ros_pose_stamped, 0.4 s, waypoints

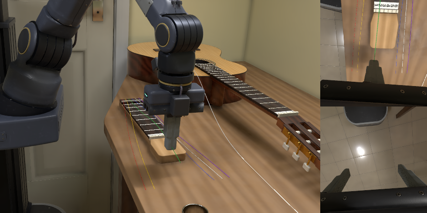R 442 57 1006, 0 0 -100, 0 100 0, 110. L 397 476 824, 0 0 -100, -13 99 0, 0. Camera 1082 315 1174, -91 18 -36, 17 98 6
right_pose: {position: {x: 0.4418, y: 0.0568, z: 1.0060}, orientation: {x: 0.000, y: -1.000, z: 0.001, w: 0.001}}
right_gripper: {position: 0.1100}
left_pose: {position: {x: 0.3973, y: 0.4763, z: 0.8242}, orientation: {x: -0.065, y: 0.998, z: 0.000, w: 0.002}}
left_gripper: {position: 0.0000}

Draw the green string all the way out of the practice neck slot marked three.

right_pose: {position: {x: 0.4417, y: 0.0570, z: 1.0059}, orientation: {x: 0.000, y: -1.000, z: 0.001, w: 0.001}}
left_pose: {position: {x: 0.3974, y: 0.4739, z: 0.8239}, orientation: {x: -0.065, y: 0.998, z: 0.000, w: 0.001}}
